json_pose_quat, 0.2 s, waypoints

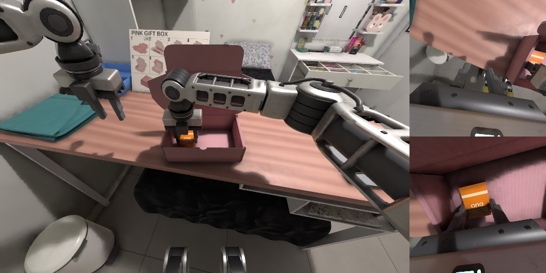R 452 63 28, 9 -1 -100, -1 -100 1, 52. L 431 260 152, 9 8 -99, 0 -100 -8, 40. Base. Head 0 46. Camera 121 0 383, 70 0 -72, 0 -100 0
{"right": {"position": [0.452, 0.063, 0.028], "rotation": [0.003, 0.999, -0.007, 0.046], "gripper": 0.052}, "left": {"position": [0.431, 0.260, 0.152], "rotation": [0.042, -0.998, 0.003, -0.042], "gripper": 0.040}, "base": [0.000, 0.000, 0.000], "head": [-0.001, 0.800]}

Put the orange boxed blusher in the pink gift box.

{"right": {"position": [0.452, 0.063, 0.017], "rotation": [0.003, 0.999, -0.007, 0.047], "gripper": 0.050}, "left": {"position": [0.430, 0.260, 0.152]}}
